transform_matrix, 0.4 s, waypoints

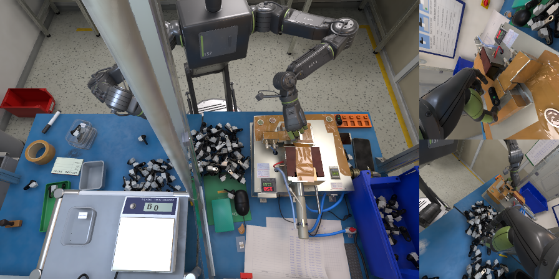R 396 -280 235, -2 0 -100, 9 100 0, 6, tips 15 32 125, 15 62 126, 7 43 74, -10 40 66, -21 39 59. L 525 209 152, 15 43 -89, -96 27 -4, 41, tips 15 -9 116, 15 -85 117, 6 -43 74, -10 -41 66, -21 -39 60. Base. Camera 863 -197 1014, -41 7 -91, 23 97 -3
right matrix: -0.996 0.091 -0.016 0.396 0.091 0.996 0.000 -0.280 0.016 -0.001 -1.000 0.235; gripper: 0.006; thumb: 0.015 0.032 0.125; index: 0.015 0.062 0.126; middle: 0.007 0.043 0.074; ring: -0.010 0.040 0.066; little: -0.021 0.039 0.059
left matrix: -0.227 -0.961 0.154 0.525 -0.861 0.273 0.429 0.209 -0.454 -0.036 -0.890 0.152; gripper: 0.041; thumb: 0.015 -0.009 0.116; index: 0.015 -0.085 0.117; middle: 0.006 -0.043 0.074; ring: -0.010 -0.041 0.066; little: -0.021 -0.039 0.060
base: 0.000 0.000 0.000

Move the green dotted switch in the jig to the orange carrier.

right matrix: -0.996 0.090 -0.016 0.396 0.090 0.996 0.000 -0.280 0.016 -0.002 -1.000 0.235; index: 0.015 0.062 0.125
left matrix: -0.214 -0.967 0.142 0.527 -0.865 0.255 0.432 0.219 -0.453 -0.030 -0.891 0.132; index: 0.015 -0.086 0.118; little: -0.021 -0.039 0.059
